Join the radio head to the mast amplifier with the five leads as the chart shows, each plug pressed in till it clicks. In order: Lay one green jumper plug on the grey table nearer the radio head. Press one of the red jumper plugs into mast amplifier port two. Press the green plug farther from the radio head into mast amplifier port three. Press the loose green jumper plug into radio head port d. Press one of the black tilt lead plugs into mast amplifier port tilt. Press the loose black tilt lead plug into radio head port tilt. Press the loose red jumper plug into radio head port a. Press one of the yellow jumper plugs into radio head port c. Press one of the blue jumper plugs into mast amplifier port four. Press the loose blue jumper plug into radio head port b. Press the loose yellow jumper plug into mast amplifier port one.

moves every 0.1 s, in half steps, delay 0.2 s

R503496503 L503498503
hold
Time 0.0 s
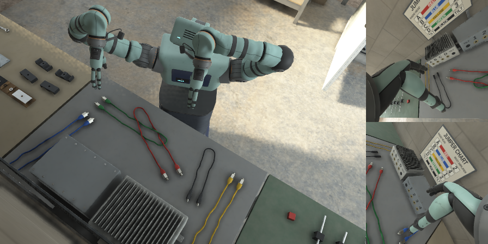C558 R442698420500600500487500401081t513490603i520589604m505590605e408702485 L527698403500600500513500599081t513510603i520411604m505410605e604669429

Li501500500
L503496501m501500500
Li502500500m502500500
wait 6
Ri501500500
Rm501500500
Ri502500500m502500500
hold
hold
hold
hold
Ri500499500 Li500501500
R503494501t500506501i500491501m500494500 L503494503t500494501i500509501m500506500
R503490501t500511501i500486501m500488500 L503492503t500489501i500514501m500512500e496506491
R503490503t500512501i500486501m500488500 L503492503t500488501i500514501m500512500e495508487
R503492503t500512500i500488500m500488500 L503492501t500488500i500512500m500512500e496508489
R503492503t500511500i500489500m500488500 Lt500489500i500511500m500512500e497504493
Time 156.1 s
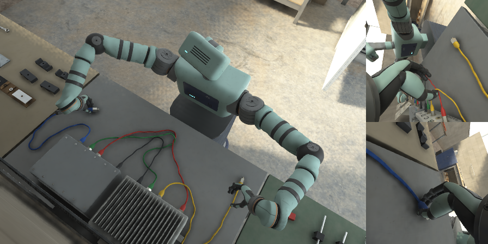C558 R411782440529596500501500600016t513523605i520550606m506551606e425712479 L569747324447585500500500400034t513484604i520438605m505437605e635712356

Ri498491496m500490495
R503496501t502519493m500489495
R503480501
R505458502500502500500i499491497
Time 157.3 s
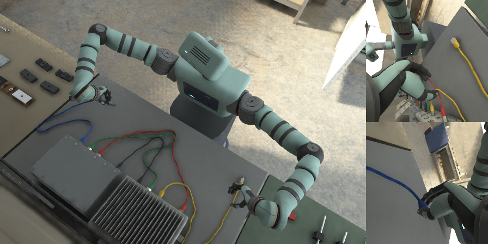C558 R441762438526596489536500593013t513525604i520550605m506551605e427708491 L568747324447585500500500400034t513484604i520438605m505437605e635712356

R622486460499550496500e498498484
R618490457499550496500e498498473
R614492450499550496500e498494462
R611494445499552496500e500490451
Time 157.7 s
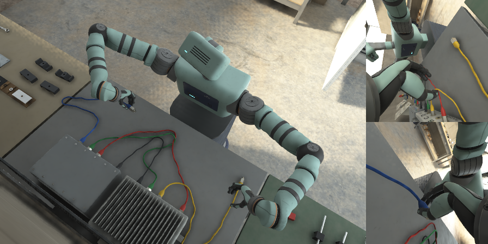C558 R464760431521596481564501577013t513525604i520550605m506551605e427708490 L569747324447585500500500400034t513484604i520438605m505437605e635712356

R609496439499552496500
R606496436499550496500
R601498429499550496500
R595498421497552497500e524476409
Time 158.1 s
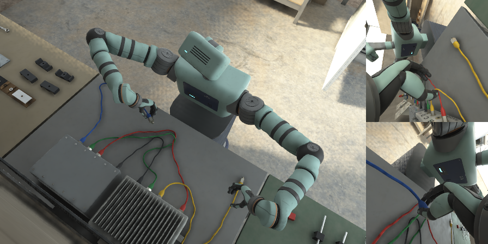C558 R490759416512596474590501544013t513525604i520550605m506551605e428705475 L569747324447585500500500400034t513484604i520438605m505437605e635712356

R591500414497550497500e540466400
R586502407497548497500e553460397
R574502399497548497500
R558504393497544499500
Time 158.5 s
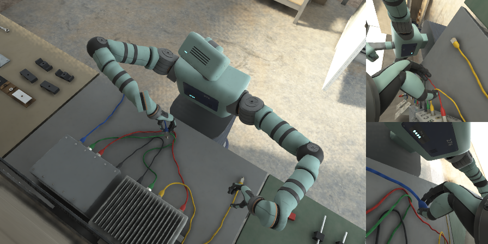C558 R507760399503596471599501513013t513525604i520550605m506551605e433699460 L569747324448585500500500400034t513484604i520438605m505437605e635713356

R536506384497538499500
R518506379497534499500
R508508376497532499500
R506508375496530500500
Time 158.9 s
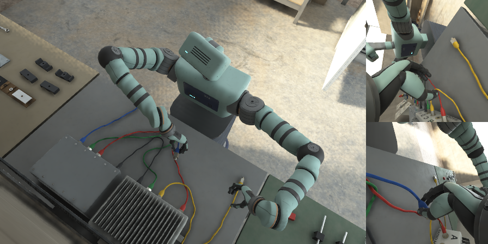C558 R518762371493596472598501479013t513525604i520550605m506551605e452692435 L569747324447585500500500400034t513484604i520438605m505437605e635712356

R505510377496530500500
R503514384497528499500
R497524406497520499500
R490536433496514500500
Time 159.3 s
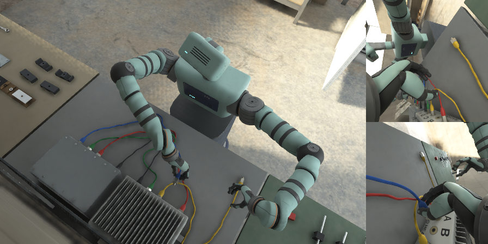C558 R519765347488596474592501461013t513525604i520550605m506551605e461695424 L569747324447585500500500400034t513484604i520438605m505437605e635712356

R489532461
R493520481
R496508495
hold
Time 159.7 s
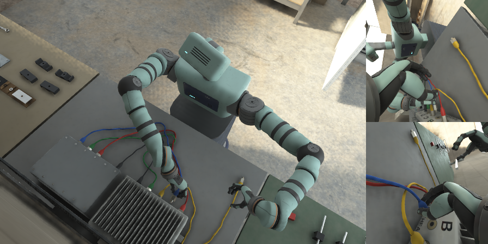C558 R518772334486596474588500453013t513525604i520550605m506551605e469705415 L569747324447585500500500400034t513484604i520438605m505437605e635712356

hold
hold
R496498495498504501500
R491496488498506501500
R491494488
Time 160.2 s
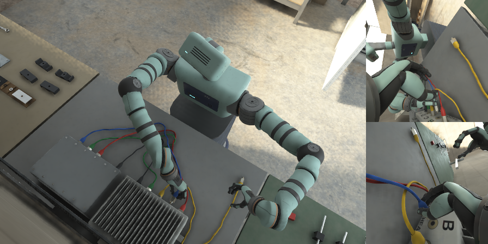C558 R517772333486595474588500453013t513525604i520550605m506551605e469706415 L569747324447585500500500400034t513484604i520438605m505437605e635712356

R493496492
R493498494
R493496494
R493496494
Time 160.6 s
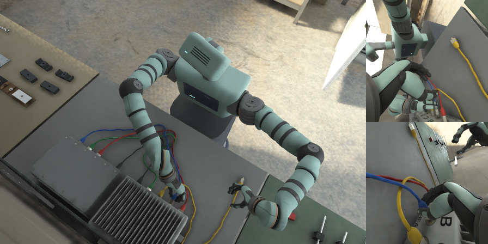C558 R516772330485595473587500451013t513525604i520550605m506551605e469707414 L569747324447585500500500400034t513484604i520438605m505437605e635712356

R493496492
hold
R495498498
hold
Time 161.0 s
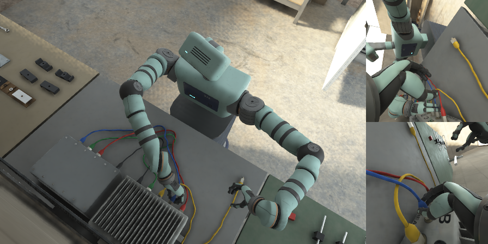C558 R515772329485595474587500451013t514525604i521551605m506551605e470709413 L569747324447585500500500400034t513484604i520438605m505437605e635712356

hold
R493498499498498501500t501523491i497487495m498488495
R488498498498496501500t503536481i496481491m498482490
R483498494498488501500t505542474i495477488m498478487
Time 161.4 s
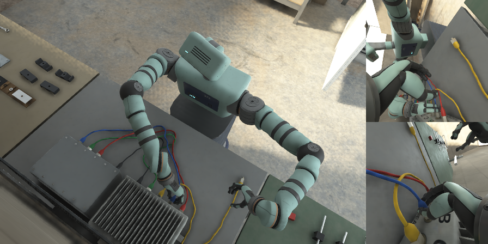C558 R515772329485595474587500451013t515525604i521551605m506551605e469709413 L569747324447585500500500400034t513484604i520438605m505437605e635712356

R476498488500482500500
R474498483500484500500i495476488m499477487
R475498482498488501500i495477489
R476498484496494501500
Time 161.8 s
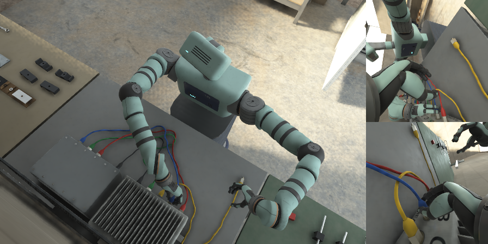C558 R513772328488595473592500461011t516528604i522552605m505551605e468715412 L569747324447585500500500400034t513484604i520438605m505437605e635712356

hold
R484500491498506501500
R490500496498512501500
R496500501498520501500
